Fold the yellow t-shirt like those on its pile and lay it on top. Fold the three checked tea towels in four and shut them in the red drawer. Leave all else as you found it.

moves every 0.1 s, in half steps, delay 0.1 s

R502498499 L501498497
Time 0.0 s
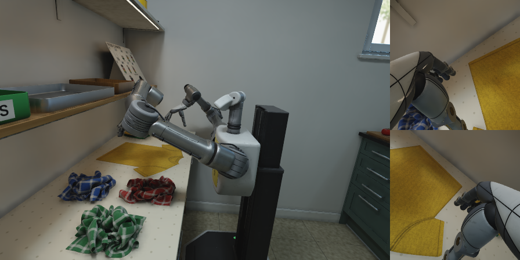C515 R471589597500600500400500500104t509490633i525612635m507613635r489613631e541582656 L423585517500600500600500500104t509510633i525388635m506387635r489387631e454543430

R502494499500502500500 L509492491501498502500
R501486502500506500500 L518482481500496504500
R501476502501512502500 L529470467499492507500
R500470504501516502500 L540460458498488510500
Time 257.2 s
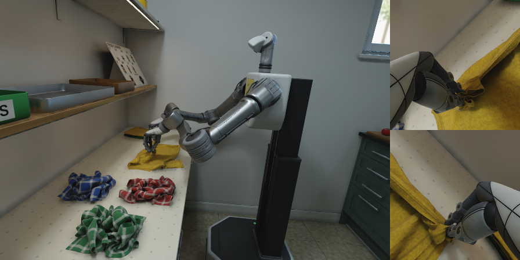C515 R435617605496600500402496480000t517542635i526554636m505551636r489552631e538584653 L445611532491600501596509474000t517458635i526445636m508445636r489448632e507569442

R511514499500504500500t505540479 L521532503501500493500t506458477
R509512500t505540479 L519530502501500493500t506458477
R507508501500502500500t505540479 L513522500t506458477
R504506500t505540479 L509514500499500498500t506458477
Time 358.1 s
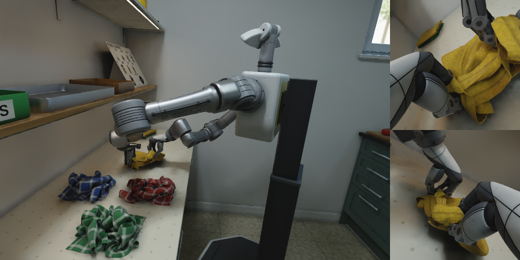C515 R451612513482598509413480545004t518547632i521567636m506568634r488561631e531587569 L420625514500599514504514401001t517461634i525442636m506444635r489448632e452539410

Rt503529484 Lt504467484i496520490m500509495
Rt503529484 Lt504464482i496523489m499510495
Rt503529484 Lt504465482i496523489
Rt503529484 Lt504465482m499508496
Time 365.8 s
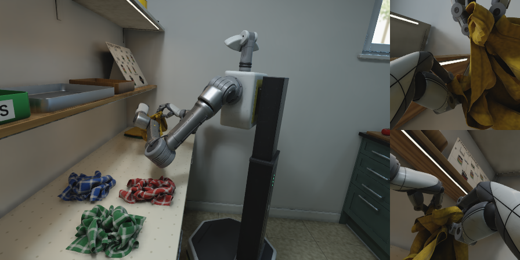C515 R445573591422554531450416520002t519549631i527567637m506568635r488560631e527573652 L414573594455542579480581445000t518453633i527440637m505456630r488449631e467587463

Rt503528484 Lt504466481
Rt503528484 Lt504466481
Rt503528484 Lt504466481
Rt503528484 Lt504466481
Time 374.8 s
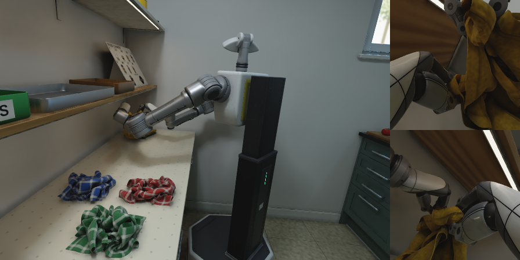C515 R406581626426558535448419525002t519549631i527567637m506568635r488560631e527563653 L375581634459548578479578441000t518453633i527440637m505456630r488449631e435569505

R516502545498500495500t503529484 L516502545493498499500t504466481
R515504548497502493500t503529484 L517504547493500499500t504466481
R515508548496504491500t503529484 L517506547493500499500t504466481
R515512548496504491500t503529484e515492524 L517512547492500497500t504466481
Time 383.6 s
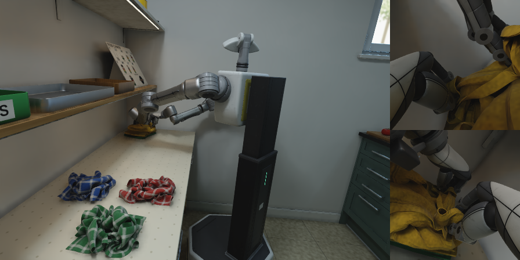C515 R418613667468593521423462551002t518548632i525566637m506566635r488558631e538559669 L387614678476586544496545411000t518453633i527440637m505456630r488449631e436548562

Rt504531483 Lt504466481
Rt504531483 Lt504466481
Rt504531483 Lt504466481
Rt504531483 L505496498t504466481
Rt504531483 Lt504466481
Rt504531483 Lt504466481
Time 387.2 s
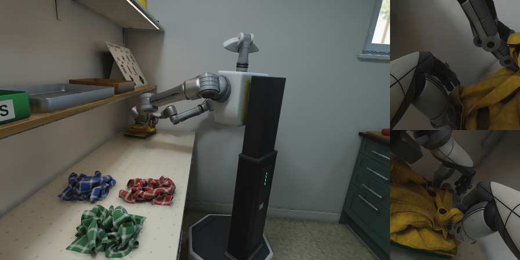C515 R418613667468593520422462551002t518548632i525566637m506566635r488558631e538559669 L386610678472584547492547412055t512491635i525419635m507420635r488419632e435550559

Rt504531483 L495462474509502509500t501495500
Rt504531483 L492464462508500507500t502486500
Rt504531483 L492468453507500506500t502485500
Rt504531483 L490474445507500506500t502490500
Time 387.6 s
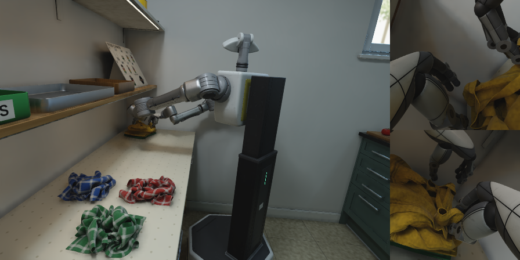C515 R418613667468593520422462551002t518548632i525566637m506566635r488558631e538559669 L384602671467579551489551415051t512487634i525419635m507420635r488419632e432554548

Rt504531483 L491480441507500506500t501495500
Rt504531483 L495486441506498504500
Rt504531483 L501492445505496502500
Rt504531483 L503494448503494501500
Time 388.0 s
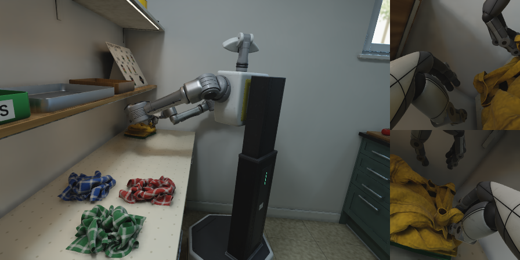C515 R418613667469593521422462551002t518548632i525566637m506566635r488558631e538559669 L382598659463576554488554417044t514480634i525419635m507420635r488419632e430559533

Rt504531483 L505496449500492500500
Rt504531483 L505496447500490500500
Rt504531483 L505496447500490500500
Rt504531483 L504496446500490500500
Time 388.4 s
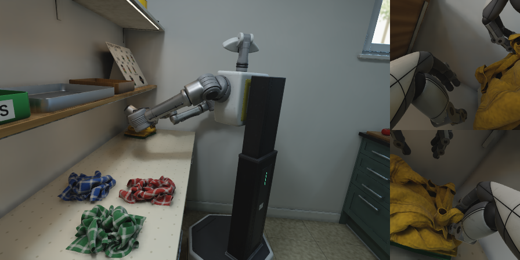C515 R418613667469593521422462551002t518548632i525566637m506566635r488558631e538559669 L382597647460575552494554416044t514480634i525419635m507420635r488419632e432566521

Rt504531483 L504496446500490500500
Rt504531483 L505498447500492500500
Rt504531483 L505498454500492500500
Rt504531483 L506498464500494500500
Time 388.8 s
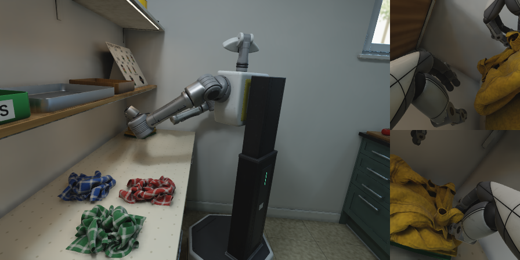C515 R418613667469593521422462551002t518548632i525566637m506566635r488558631e538559669 L382597635457575549499555416044t514480634i525419635m507420635r488419632e436572510

Rt504531483 L504498476500496500500
Rt504531483 L502498486
Rt504531483
Rt504531483
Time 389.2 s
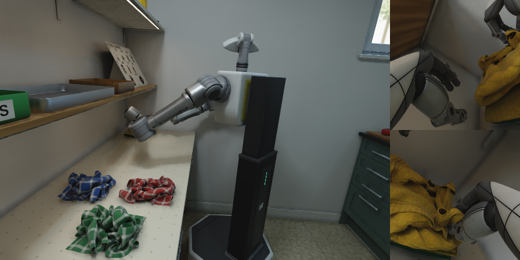C515 R418613667469593521422462551002t518548632i525566637m506566635r488558631e538559669 L382596630456575548502555416044t514480634i525419635m507420635r488419632e438574505

Rt504531483
Rt504531483
Rt504531483
Rt504531483
Rt504531483 L501500502
Rt504531483
Rt504531483
Rt504531483
Rt504531483
Rt504531483 L503496503
Rt504531483 L506492513500502500500
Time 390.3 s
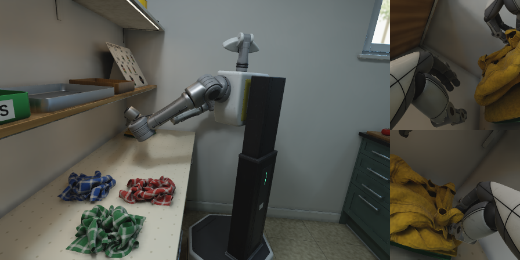C515 R418613667469593521422462551002t518548632i525566637m506566635r488558631e538559669 L382597631456575548502555416044t514480634i525419635m507420635r488419632e438574505

Rt504531483 L509488524500504500500
Rt504531483 L511484534503506501500
Rt504531483 L515484542503508501500
Rt504531483 L515486548503508501500
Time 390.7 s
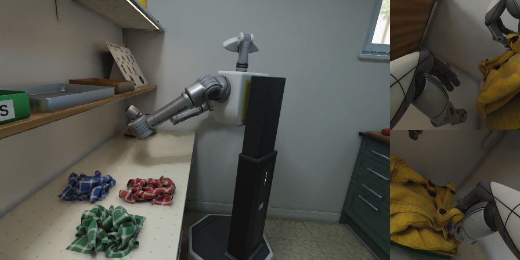C515 R418613667469593521422462551002t518548632i525566637m506566635r488558631e538559669 L383595636457575550499555417044t514480634i525419635m507420635r488419632e436572508

Rt504531483 L514490551503508501500
Rt504531483 L515492552503508503500
Rt504531483 L514492551503508503500
Rt504531483 L513496549503510501500
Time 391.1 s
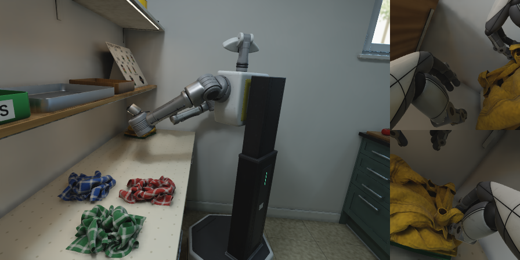C515 R418613667469593521422462551002t518548632i525566637m506566635r488558631e538559669 L386593647459573554494557418044t514480634i525419635m507420635r488419632e435570517

Rt504531483 L512498550502510499500
Rt504531483 L512502550501506497500
Rt504531483 L512506551500504496500
Rt504531483 L511516552499504494500
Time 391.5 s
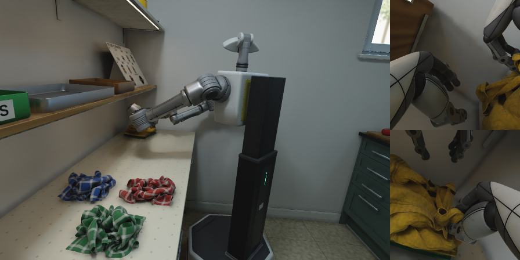C515 R418613667469593521422462551002t518548632i525566637m506566635r488558631e538559669 L388593658463573558489558419044t514480634i525419635m507420635r488419632e433567526

Rt504531483 L509524549499504492500
Rt504531483 L507528539499502492500
Rt504531483 L505532531497502493500
Rt504531483 L505534522496500495500
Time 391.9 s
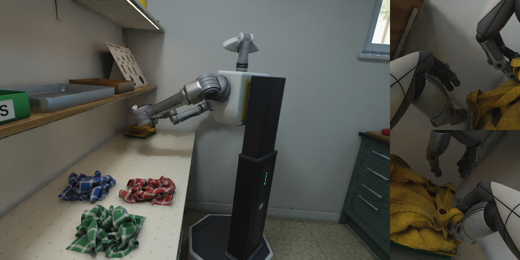C515 R418613667469593521422462551002t518548632i525566637m506566635r488558631e538559669 L390599668469575558490558419044t514480634i525419635m507420635r488419632e433564538

Rt504531483 L505532515497498497500
Rt504531483 L503528507497498497500
Rt504531483 L502518505
Rt504531483 L503508501
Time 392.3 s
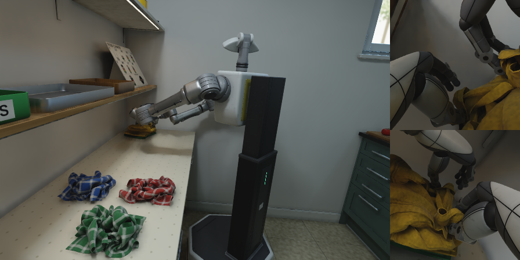C515 R418613667469593521422462551002t518548632i525566637m506566635r488558631e538559669 L390606672471578556492556418044t514480634i525419635m507420635r488419632e435563544

Rt504531483
Rt504531483
Rt504531483
Rt504531483
Rt504531483
Rt504531483
Rt504531483
Rt504531483
Rt504531483
Rt504531483
Rt504531483 Lt500499500r500501500
Rt504531483 L504500500t501496500i500503500m500504500r500505500
Rt504531483 L503502501t501495500i500504500m500505500r500506500
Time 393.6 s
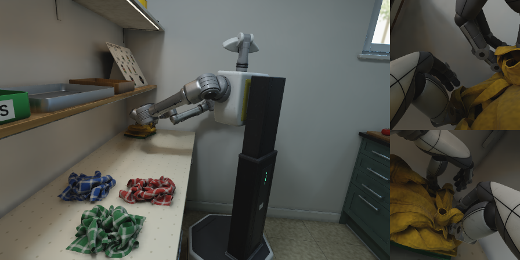C515 R418613667469593521422462551002t518548632i525566637m506566635r488558631e538559669 L390607672471578556493556418044t514479634i525419635m507420635r488419632e435564545

Rt504531483 L502504504t501495500i500504500m500505500r500506500
Rt504531483 L502504504t501496500i500504500m500505500r500506500
Rt504531483 L503502503t501496500i500504500m500505500r500506500
Rt504531483 Lt501496500i500504500m500505500r500506500
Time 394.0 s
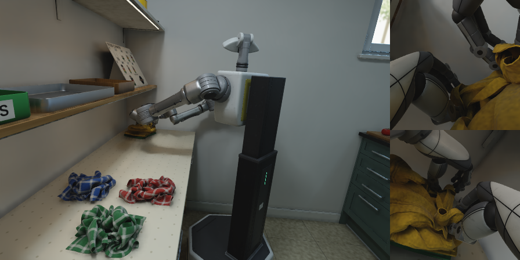C515 R418613667469593521422462551002t518548632i525566637m506566635r488558631e538559669 L390609673471578556493556418033t515474634i525424635m507426635r488427632e436563546

Rt504531483 Lt501496500i500504500m500505500r500506500
Rt504531483 Lt501496500i500504500m500505500r500506500
Rt504531483 Lt501496500i500504500m500505500r500506500
Rt504531483 Lt501496500i500504500m500505500r500506500
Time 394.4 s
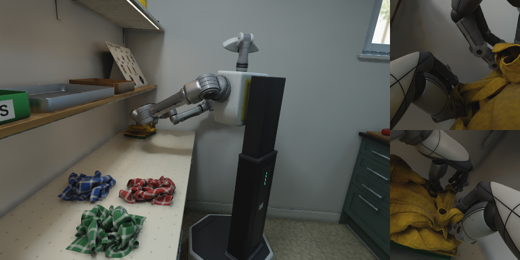C515 R418613667469593521422462551002t518548632i525566637m506566635r488558631e538559669 L390609673471578556493556418022t515469634i525429635m507432635r488434632e436564546

Rt504531483 Lt501496500i500504500m500505500r500506500
Rt504531483 Lt501495500i500504500m500505500r500506500
Rt504531483 Lt501495500i500504500m500505500r500506499
Rt504531483 Lt501495500i500504500m500505500r500506499
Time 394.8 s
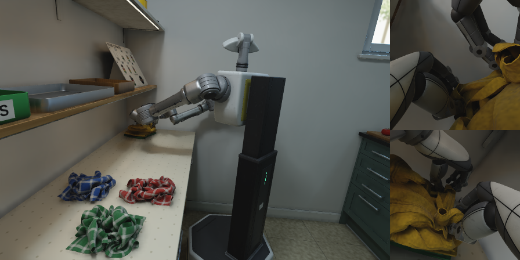C515 R418613667469593521422462551002t518548632i525566637m506566635r488558631e538559669 L390609673471578556493556418012t516464634i525434635m507438635r488442632e436564546

Rt504531483 Lt501495500i500504500m500505500r500505500
Rt504531483 Lt501495500i500504500m500505500
Rt504531483 Lt501495500i500505500m500506500
Rt504531483 Lt501494500i500505500
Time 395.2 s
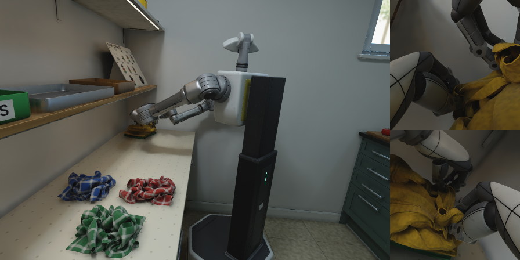C515 R418613667469593521422462551002t518548632i525566637m506566635r488558631e538559669 L390609673471578556493556418002t517459635i525439635m507444636r488448632e436564546

Rt504531483 Lt501493500i500506500
Rt504531483 Lt501497499i500506499
Rt504531483 Li499508498
Rt504531483 Lt502483495i498508497m499508496
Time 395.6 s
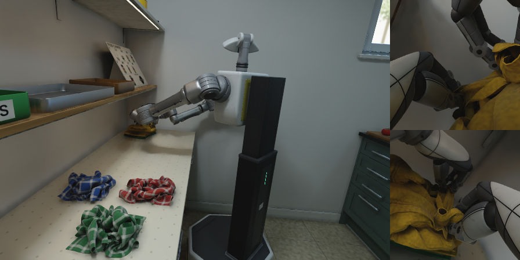C515 R418613667469593521422462551002t518548632i525566637m506566635r488558631e538559669 L390609673471578556493556418000t517459636i526443636m507445638r488449632e436564546

Rt504531483 Lt504467487i496514494m499511494
Rt504531483 Lt506454477i494520489m498515491
R504498498501500502500t504531483 L504494498t506454476i494523488
R505490496502500505500t504531483 L505488496503500501500t506455476
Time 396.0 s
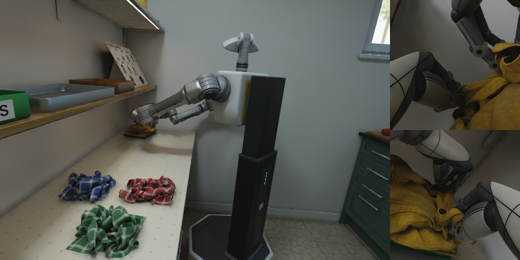C515 R418613667469593521422462551002t518548632i525566637m506566635r488558631e538559669 L390609673471578556493556418000t517458636i526444636m508445637r488449632e436564546

R507480492506498508500t504531483 L505482491505500502500t506455477
R508470490508496512500t504531483 L506476489509500505500t506455477
R509462487509496516500t504531483 L507470486510502507500t506455477
R512460483511496519500t504531483 L508466483510502507500t506456477
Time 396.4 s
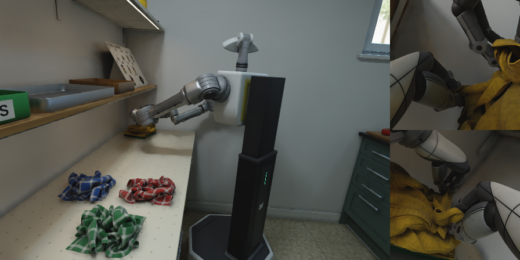C515 R419609666463590523424456548002t518548632i525566637m506567635r488558631e540560670 L390605672470575559492559420000t517458636i526444636m508444638r488449632e436566543

R511460482514496520500t504531483e513506505 L507466481511502506500t506456476
R511460480513496518500t504531483e509504505 L507468481512500508500t506456476
R511460480510496517500t504531483e509504505 L506466480512500508500t506456477
R512464479507496516500t504531482e508506503 L508468479511502506500t506456477
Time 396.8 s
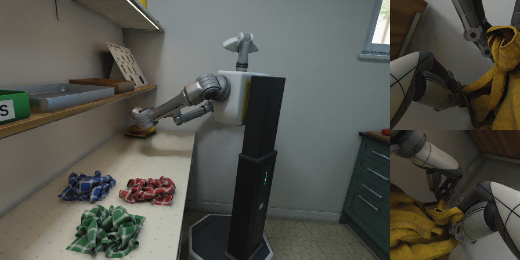C515 R420600662450581530430442542002t518549632i525566637m506567635r488558631e544562672 L390598668467569565488565425000t517458636i526444636m508444638r488449632e437570537

R512464477507496516500t504531482e507504501 L509468476511502506500t506456477
R511464475508496514500t504531482 L510468474512500508500t506456476
R512464473508496514500t504530483 L509468472512500508500t506456476
R511466471507496515500t504530483 L509468472513502505500t506456476
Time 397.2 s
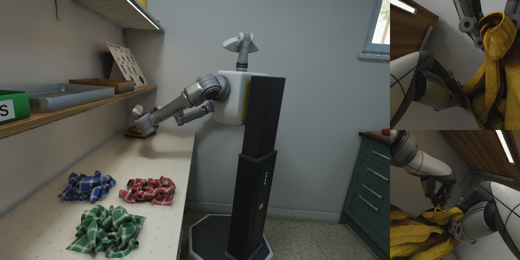C515 R422592657441573533436432536002t518549632i525567637m506567635r488558631e546562673 L392591663464561570484570430000t517457636i526443636m508444638r488449632e439574530

R513468470507496515500t504530482 L508468470513502505500t506456477
R512468468508496514500t504530482i496470487 L509470467512500508500t506456477
R512470468508496512500t504530483e497500499 L512472468510500508500t506456476
R511474471506496513500t503530483e495500498 L511474471510502507500t506456476
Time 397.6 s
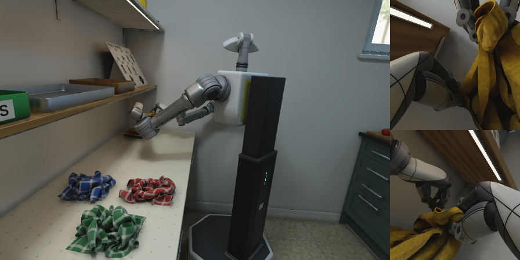C515 R423585651432565535443424530002t518549632i524567637m506567635r488558631e547564673 L393584657462553576480575437000t517457636i526443636m508444638r488449632e441578523

R509478476505498511500t504530483 L509478476508502503500t506456476
R507484481503498507500t504530483i498470487 L507486481505500502500t506456476
R506490489t504530483 L506490489503500503500t506456476
R505496496501500502500t503530483 L505494498503500501500t506456476
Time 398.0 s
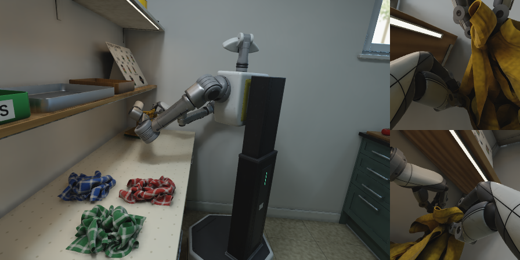C515 R425580646427558536448419526001t518549632i523567637m506566635r488558631e546564672 L394580651461548579477578441000t517457636i526443636m508444638r488449632e442580518

Rt503530483 Lt506456476
Rt503530483 L503498501t506456476
Rt503530483 Lt506456476
Rt503530483 Lt506456476
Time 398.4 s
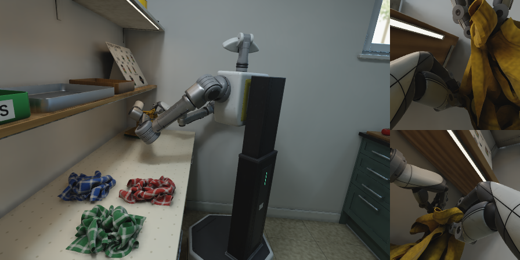C515 R425580645427558536448418526001t518549632i524567637m506566635r488558631e546565672 L394579651460547579477578442000t517457636i526443636m508444638r488449632e442581517

Rt503530483 Lt506456476
Rt503530483 Lt506456476
Rt503530483 Lt506456476
Rt503530483 Lt506456476
R503496497t503530483 L502496495t506456476
R502490486501498502500t503530483 L501492484t506456476
R500484471t503530483 L501486469503498501500t506456476
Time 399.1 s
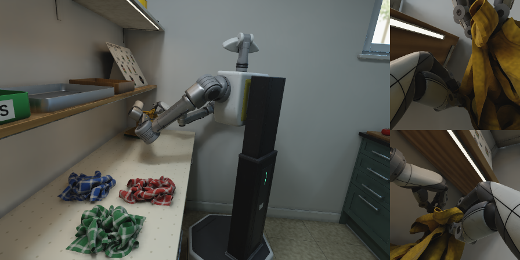C515 R425579645427558536448418526001t518549632i524567637m506566635r488558631e546565672 L394579650460547579477578442000t517457636i526443636m508444638r488449632e442581517

R499478459501496502500t503530483 L499482454t506456476
R499476450502494504500t503530483e478494486 L497478444503496501500t506456476
R498474444502494504500t503530483e475494483 L497476440505496502500t506456476
R498476442502494504500t503530483e473498479 L497480435505496502500t506456476
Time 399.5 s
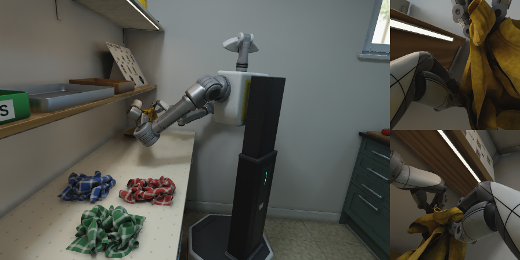C515 R424575635425556534449417523001t519549632i524567637m506566635r488558631e543565670 L393575640458545579478579443000t517457636i526443636m508444638r488449632e443581509

R497482440502494504500t503530483e473504475 L496484434503496501500t506456476
R497488440502494504500t503530483e474504472 L497488435503496501500t506456476
R499492439501494502500t503530483e476506471 L499492435503496501500t506456476
R499496441500496500500t503530483e475506470 L498496433503496501500t506456476
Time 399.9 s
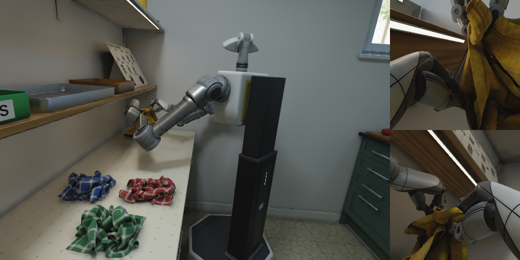C515 R422572622422554532450416520001t519549632i524567637m506566635r488558631e537565664 L392572625456543579479581445000t517457636i526443636m508444638r488449632e446582496

R499498441499496498500t503530483 L498500433503498501500t506456476
R498498442499494498500t503530483 L498498433503498501500t506456476
R497498440500494500500t503530483 L498498433503496501500t506456476
R499498441500496500500t503530483e475504465 L499498435t506456476
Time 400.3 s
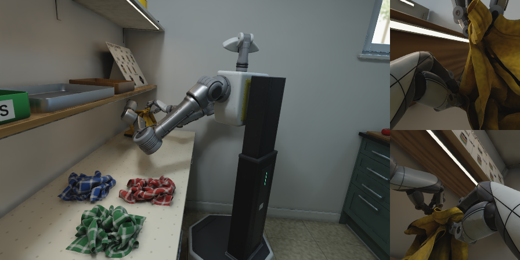C515 R421572609422555529448417519001t519549632i524567637m506566635r488558631e532567658 L391572610454541578480581445000t517457636i526443636m508444638r488449632e450581484

R499498441500496500500t503530483e473500466 L498498433502498499500t506456476
R499496441500494500500t503530483 L496498434502496499500t506456476
R499496439499494498500t503530483 L498500433t506456476
R499498441499494498500t503530483 L500498432503498501500t506456476
